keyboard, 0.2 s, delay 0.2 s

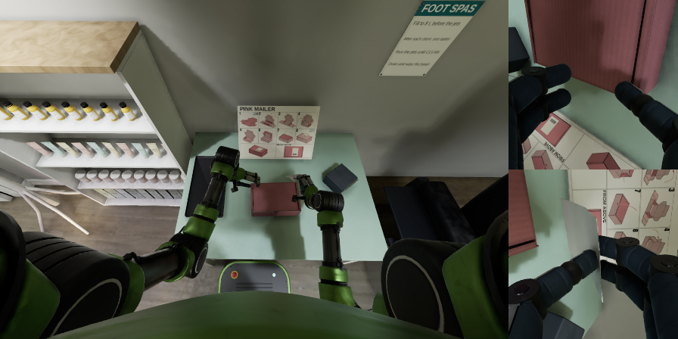R 206 786 397, -19 45 87, -6 -89 44, 0, tips 0 -3 143, 12 8 146, -12 7 146. L -8 826 398, 64 77 -3, -77 64 5, 36, tips 0 27 145, 12 -26 146, -12 -26 146. Base. Head 0 60. Camera 976, 0 87 50, 100 0 0

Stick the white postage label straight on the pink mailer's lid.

R> a28 f2 w2 k3 e4 l1
